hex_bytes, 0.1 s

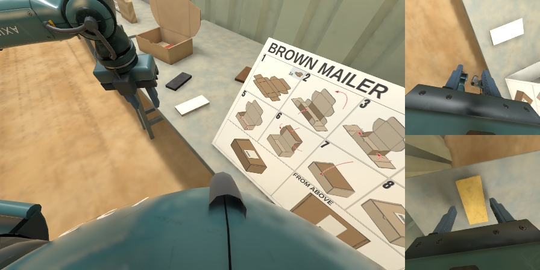R 714 374 247, -1 100 0, -76 -1 -65, 76. L -147 274 328, 7 98 19, 100 -7 2, 44. Base. Head 6 51. Camera 1256, 0 78 63, 100 0 0

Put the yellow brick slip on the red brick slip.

7F680483C8008008006E980080080080080080099D800800800800800
